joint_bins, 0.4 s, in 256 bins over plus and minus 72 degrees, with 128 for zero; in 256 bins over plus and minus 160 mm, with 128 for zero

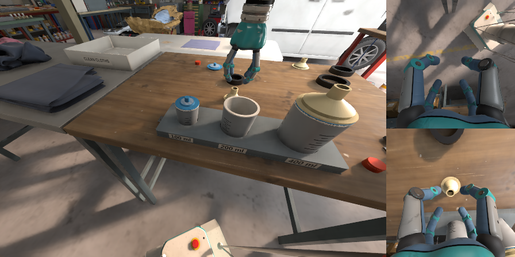R joints 70 64 -79 101 -94 74 47, 461 -294 81, 1 1 -100, -100 -8 -1, 51, tips 0 -32 123, 32 0 123, 0 32 123, -32 0 123. L joints 78 96 -74 126 -78 82 -44, 350 381 218, 0 0 -100, 0 -100 0, 58, tips 0 35 123, 35 0 123, 0 -36 123, -36 0 123. Torso joints 505. Base. Head -21 46. Camera 151 -29 249, 65 -25 -72, -36 -93 0

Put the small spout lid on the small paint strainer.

126 125 123 125 125 122 128 64 128 137 128 118 128 128 128 119 128 137 128 128 128 128 128 128 128 128 128 117 128 128 128 128 128 128 128 128 128 128 128 128 127 128 128 128 128 128
